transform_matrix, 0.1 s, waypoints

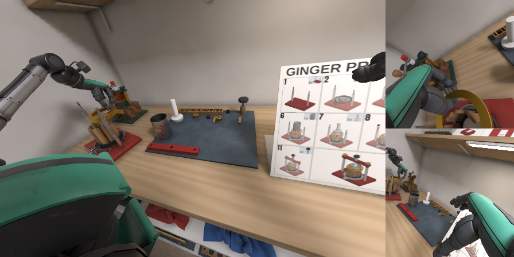R 374 1 272, -4 64 -77, 49 68 54, 96, tips 15 -12 123, 21 106 124, 4 106 125, -13 107 122, -28 104 102. L 255 735 179, 0 0 -100, -82 -57 0, 9, tips 14 -32 125, 25 -56 126, 6 -57 125, -10 -43 56, -22 -42 51. Base. Head 46 26. Camera 169 66 366, 51 64 -57, 70 -70 -17
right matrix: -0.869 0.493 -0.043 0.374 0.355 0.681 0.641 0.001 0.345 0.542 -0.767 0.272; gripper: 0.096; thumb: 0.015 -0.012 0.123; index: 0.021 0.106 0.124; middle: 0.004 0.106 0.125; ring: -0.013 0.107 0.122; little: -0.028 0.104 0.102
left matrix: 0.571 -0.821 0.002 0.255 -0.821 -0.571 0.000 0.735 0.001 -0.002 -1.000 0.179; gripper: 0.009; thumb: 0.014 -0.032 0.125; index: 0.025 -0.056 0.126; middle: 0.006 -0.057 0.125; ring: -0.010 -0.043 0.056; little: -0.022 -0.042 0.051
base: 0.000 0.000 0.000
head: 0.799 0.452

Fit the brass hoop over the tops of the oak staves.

right matrix: -0.867 0.498 -0.039 0.374 0.361 0.678 0.640 0.001 0.345 0.540 -0.767 0.272
left matrix: 0.561 -0.827 -0.004 0.222 -0.827 -0.561 -0.002 0.753 0.000 0.004 -1.000 0.171; gripper: 0.000; thumb: 0.017 -0.057 0.116; index: 0.021 -0.043 0.121; middle: 0.006 -0.049 0.121; ring: -0.011 -0.043 0.056; little: -0.021 -0.041 0.051
base: 0.000 0.000 -0.001
head: 0.780 0.443
